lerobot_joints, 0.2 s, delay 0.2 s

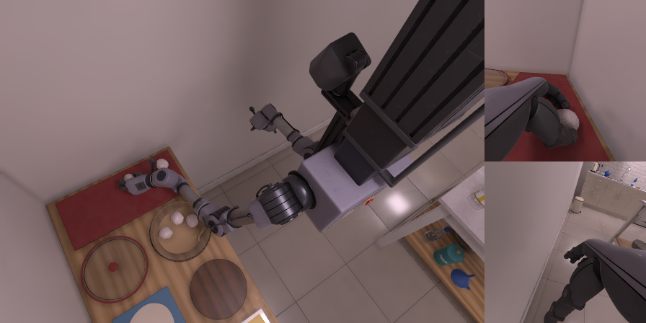R joints 23 -11 65 136 82 -68, 562 -171 824, 31 6 -95, -14 -98 -11, 96, tips 15 -12 123, 26 105 124, 5 106 125, -16 106 122, -40 102 103. L joints 16 19 58 -43 -44 135, 586 558 914, 70 14 -70, 11 -99 -10, 40, tips 15 -19 124, 23 -73 125, 5 -75 125, -11 -40 63, -27 -38 57. Torso joints 567. Base. Camera -132 549 2242, 35 -32 -88, -54 -84 8
{"right_j1.pos": 23.0, "right_j2.pos": -10.7, "right_j3.pos": 65.0, "right_j4.pos": 136.2, "right_j5.pos": 81.6, "right_j6.pos": -67.5, "right_grip.pos": 100, "right_thumb_x.pos": 15.0, "right_thumb_y.pos": -12.1, "right_thumb_z.pos": 123.1, "right_index_x.pos": 25.9, "right_index_y.pos": 105.4, "right_index_z.pos": 124.4, "right_middle_x.pos": 5.0, "right_middle_y.pos": 106.3, "right_middle_z.pos": 125.3, "right_ring_x.pos": -16.1, "right_ring_y.pos": 106.2, "right_ring_z.pos": 121.7, "right_little_x.pos": -39.7, "right_little_y.pos": 102.0, "right_little_z.pos": 103.2, "left_j1.pos": 15.5, "left_j2.pos": 18.9, "left_j3.pos": 57.8, "left_j4.pos": -43.3, "left_j5.pos": -43.7, "left_j6.pos": 135.1, "left_grip.pos": 42, "left_thumb_x.pos": 15.0, "left_thumb_y.pos": -18.6, "left_thumb_z.pos": 123.9, "left_index_x.pos": 22.8, "left_index_y.pos": -73.1, "left_index_z.pos": 125.1, "left_middle_x.pos": 5.0, "left_middle_y.pos": -75.0, "left_middle_z.pos": 125.2, "left_ring_x.pos": -11.4, "left_ring_y.pos": -40.1, "left_ring_z.pos": 62.7, "left_little_x.pos": -27.2, "left_little_y.pos": -38.1, "left_little_z.pos": 56.5, "t1.pos": 567.1, "forward.pos": 0.0, "left.pos": 0.0, "turn_left.pos": 0.0}

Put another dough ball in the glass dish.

{"right_j1.pos": 23.0, "right_j2.pos": -10.7, "right_j3.pos": 65.0, "right_j4.pos": 136.1, "right_j5.pos": 81.6, "right_j6.pos": -67.5, "right_grip.pos": 100, "right_thumb_x.pos": 15.0, "right_thumb_y.pos": -12.0, "right_thumb_z.pos": 123.1, "right_index_x.pos": 25.9, "right_index_y.pos": 105.4, "right_index_z.pos": 124.4, "right_middle_x.pos": 5.0, "right_middle_y.pos": 106.3, "right_middle_z.pos": 125.3, "right_ring_x.pos": -16.1, "right_ring_y.pos": 106.2, "right_ring_z.pos": 121.8, "right_little_x.pos": -39.7, "right_little_y.pos": 102.0, "right_little_z.pos": 103.2, "left_j1.pos": 12.5, "left_j2.pos": 20.2, "left_j3.pos": 69.2, "left_j4.pos": -36.8, "left_j5.pos": -50.5, "left_j6.pos": 127.9, "left_grip.pos": 40, "left_thumb_x.pos": 15.1, "left_thumb_y.pos": -20.5, "left_thumb_z.pos": 123.8, "left_index_x.pos": 23.0, "left_index_y.pos": -73.6, "left_index_z.pos": 124.7, "left_middle_x.pos": 5.0, "left_middle_y.pos": -74.0, "left_middle_z.pos": 124.6, "left_ring_x.pos": -11.3, "left_ring_y.pos": -40.1, "left_ring_z.pos": 62.6, "left_little_x.pos": -27.1, "left_little_y.pos": -38.1, "left_little_z.pos": 57.3, "t1.pos": 567.1, "forward.pos": -0.2, "left.pos": 0.1, "turn_left.pos": 0.0}
